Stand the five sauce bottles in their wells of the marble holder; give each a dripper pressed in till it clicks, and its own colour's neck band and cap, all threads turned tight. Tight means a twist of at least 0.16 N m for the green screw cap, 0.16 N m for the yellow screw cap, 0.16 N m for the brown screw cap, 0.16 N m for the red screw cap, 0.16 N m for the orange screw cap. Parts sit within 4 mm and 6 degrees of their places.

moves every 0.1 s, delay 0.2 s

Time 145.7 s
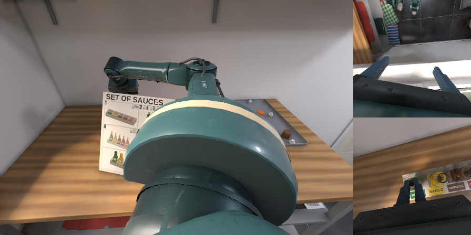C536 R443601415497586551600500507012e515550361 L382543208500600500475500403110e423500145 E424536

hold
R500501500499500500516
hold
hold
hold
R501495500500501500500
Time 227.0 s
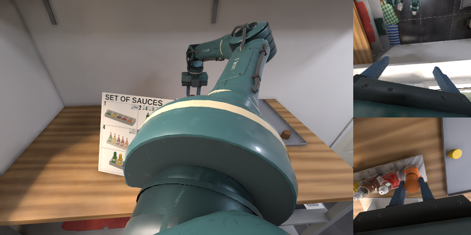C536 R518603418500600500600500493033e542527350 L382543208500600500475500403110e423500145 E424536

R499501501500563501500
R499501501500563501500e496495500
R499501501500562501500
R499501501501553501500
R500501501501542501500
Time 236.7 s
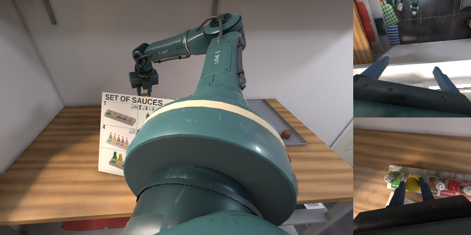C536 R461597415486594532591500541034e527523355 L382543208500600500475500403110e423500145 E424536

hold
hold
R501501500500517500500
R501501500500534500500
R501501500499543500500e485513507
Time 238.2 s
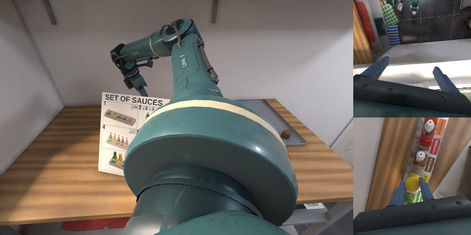C536 R462598415530594516547500412034e502526359 L382543208500600500475500403110e423500145 E424536

R501502499499530501500
R501502499499518501500
hold
R501502500500501500500
hold
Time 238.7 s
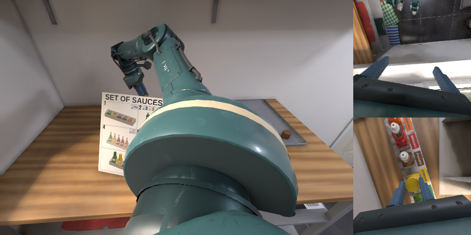C536 R463598414534594500497501400034e490529358 L382543208500600500475500403110e423500145 E424536

R500500500500500500500
hold
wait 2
R500500500500499500510
hold
hold
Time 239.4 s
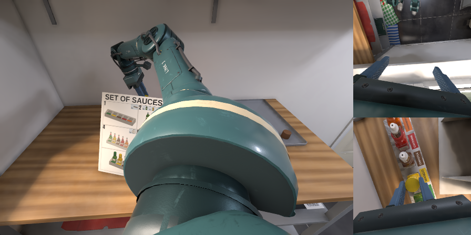C536 R462598414534594500496501400034e490529357 L382543208500600500475500403110e423500145 E424536

hold
hold
R501503501499486504500
R501508502498464511500
R500509501495448515500
R498505500493443516500
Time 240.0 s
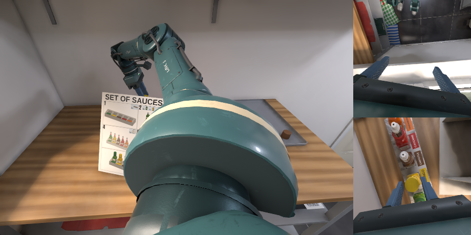C536 R463599414532595502504501400044e492528358 L382543208500600500475500403110e423500145 E424536

R497502500491443513500e537522504
R498501499490442510500
R500501499492441505500
R500500500496440501500
R499500500500440499500
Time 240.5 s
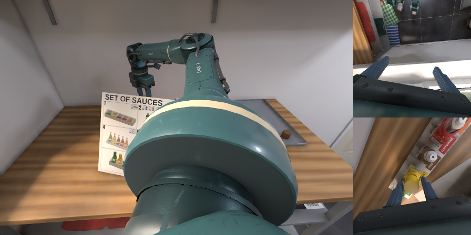C536 R462601414502600504585500447044e513534360 L382543208500600500475500403110e423500145 E424536

R499500500501440499500
R500500500501439500500
R501500500501439499500e502505501
R500500500501440499500
R500500500500440499500
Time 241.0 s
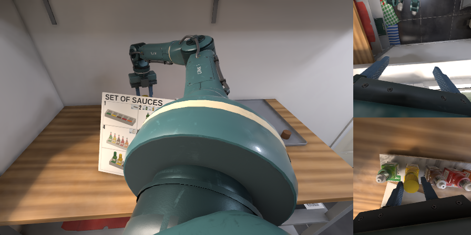C536 R462601414500600501587500549044e513535360 L382543208500600500475500403110e423500145 E424536

R500500500500440499500
R500500500501439500500
R500500500501440500500
R500500500501440499500
R500500500501439499500e501503500
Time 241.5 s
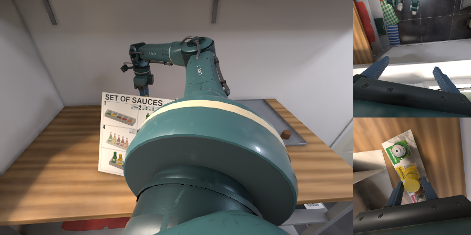C536 R462601414500600501498499600044e514536360 L382543208500600500475500403110e423500145 E424536

R500500500500439499500
R501500500500439499500
R500500500501439499500
R500500500501440500500
R500500500500441500500
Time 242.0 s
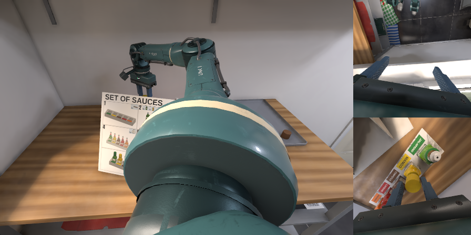C536 R462601414500600500411500545044e514537360 L382543208500600500475500403110e423500145 E424536

R500500500500445499500
R500500500501455499484e500504501
R500500500501470500500
R500500500500486500500
hold
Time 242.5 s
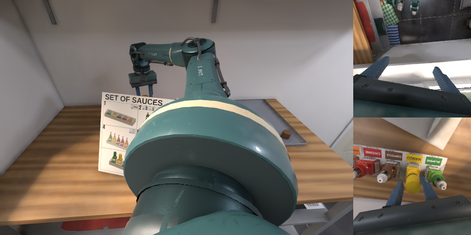C536 R462601414500600501413500451041e514537361 L382543208500600500475500403110e423500145 E424536

R500500500
R500500500500516500500
R500501500500539500490
R501501500499555501500
R501501500499560501500
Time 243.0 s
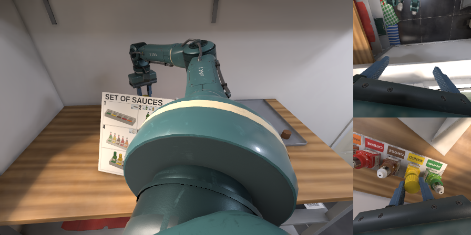C536 R462601414500600501415500447034e514538361 L382543208500600500475500403110e423500145 E424536

R501501500499560501500
R500501500499561501500
R500501500499560501500e501501500
R500501500499561501500
R500501500499561501500
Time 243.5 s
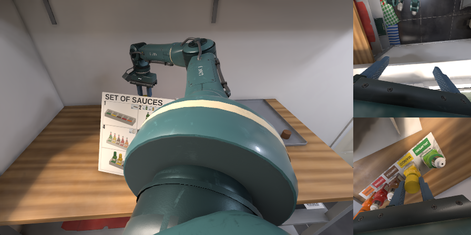C536 R462601414500600501411499545034e514536361 L382543208500600500475500403110e423500145 E424536

R500501501500561500500
R500501501500560500500
R500501501500560501500e502501500
R500501501500561501500
R500501501500560500500
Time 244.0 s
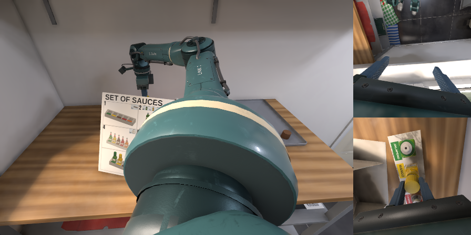C536 R462601414500600500497500600034e513536361 L382543208500600500475500403110e423500145 E424536

R500501501500561500500e500500500
R500501501500560500500
R500501501500560500500
R500501501500561500500
R500501501500561500500
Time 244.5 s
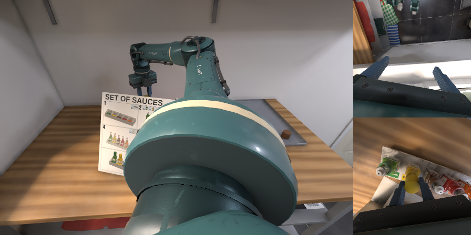C536 R462601414499600500587501550034e513536361 L382543208500600500475500403110e423500145 E424536

R500501501500560500500e500499500
R501501501500560500500
R501501500500561500500
R500501500499561500500
R500501500499560500500e497497500
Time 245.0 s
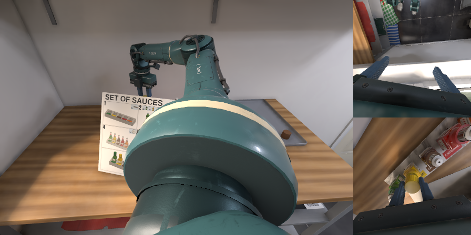C536 R462602414499600500585501447034e513535360 L382543208500600500475500403110e423500145 E424536

R500501500499560500500
R500500500499560500500
R500500500499555500500
R500500500499545500500e499500500
R500500500500529500500
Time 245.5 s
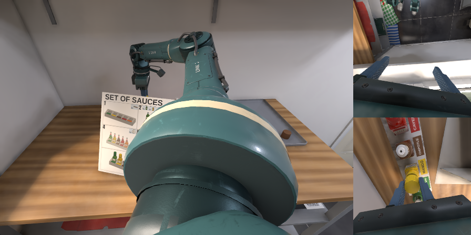C536 R462602414500600501493500400034e512532360 L382543208500600500475500403110e423500145 E424536

R500500500500513500500
hold
hold
R500500500500500500510
hold
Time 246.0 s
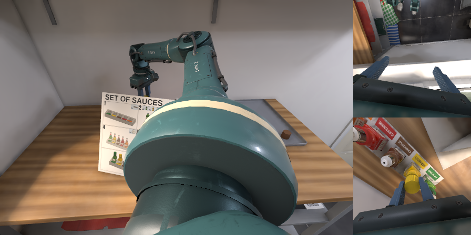C536 R462602414500600500450500413034e512532360 L382543208500600500475500403110e423500145 E424536

hold
hold
R500500500500495500500
R500500500500474500500
R500500500501452500500
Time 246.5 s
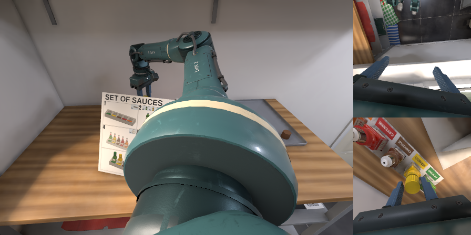C536 R462602414500600500450500413044e512532360 L382543208500600500475500403110e423500145 E424536

R501500500501442500500
R500500500501440499500
R500500500501440499500
R500500500501439499500
R500500500500440499500
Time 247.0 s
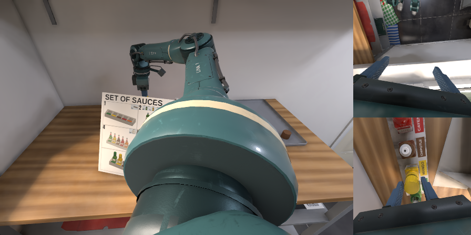C536 R462602414500600501524501403044e513533360 L382543208500600500475500403110e423500145 E424536

R500500500500439499500e501505500
R500500500501440500500
R500501500501440500500
R500500501501440500500
R500500500501439499500
